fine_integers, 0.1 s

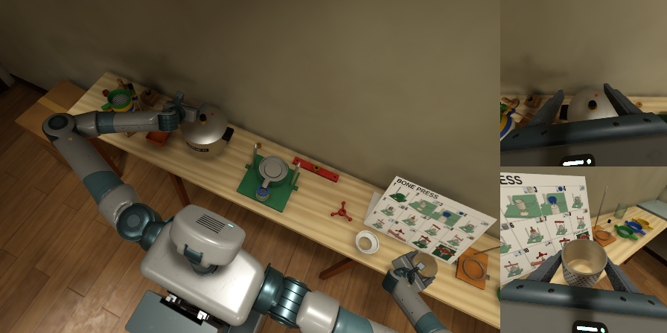R 480 -720 168, 62 -56 -55, -66 -75 2, 97. L 644 423 347, 81 15 -57, 18 -98 0, 100. Base. Camera -34 -128 1411, 43 16 -89, 44 -90 5
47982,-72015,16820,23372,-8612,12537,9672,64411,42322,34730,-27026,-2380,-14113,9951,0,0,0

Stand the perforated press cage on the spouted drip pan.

44957,-65125,20512,24404,-7673,12416,8976,64404,42308,34738,-27035,-2378,-14112,9951,0,-3,-2
